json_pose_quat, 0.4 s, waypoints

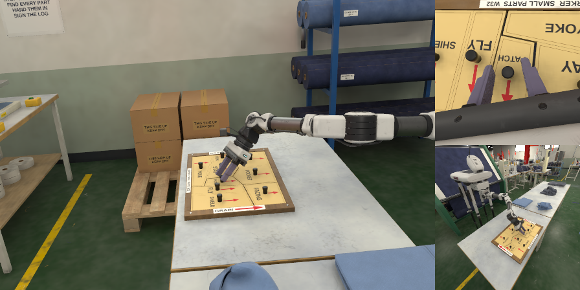R 1001 -150 39, 61 20 -76, 30 -95 0, 40. Base. Camera 1030 1120 647, -2 -93 -36, -100 4 -7
{"arm": {"position": [1.001, -0.150, 0.039], "rotation": [0.054, -0.928, -0.142, -0.339], "gripper": 0.040}, "base": [0.000, 0.000, 0.000]}

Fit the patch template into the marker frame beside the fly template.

{"arm": {"position": [0.984, -0.155, 0.115], "gripper": 0.080}}
